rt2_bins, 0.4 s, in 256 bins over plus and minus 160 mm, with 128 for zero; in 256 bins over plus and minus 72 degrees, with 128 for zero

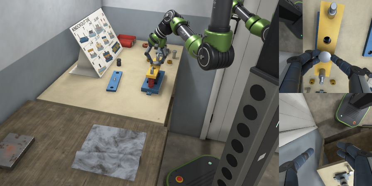R 446 -301 167, 0 0 -100, -50 87 0, 60, tips 0 -39 145, 12 38 146, -12 38 146. L 403 218 118, -1 -1 -100, 67 74 -1, 25, tips 0 21 145, 12 -21 146, -12 -20 146. Base. Camera -510 874 671, 70 -44 -56, -50 -86 4

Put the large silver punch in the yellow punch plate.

0 128 128 128 128 128 128 134 128 128 128 128 128 128 128 128 128 128 128 126 128 128 128 236 128 131 129 128 126 129 128 126 129 128 128 128
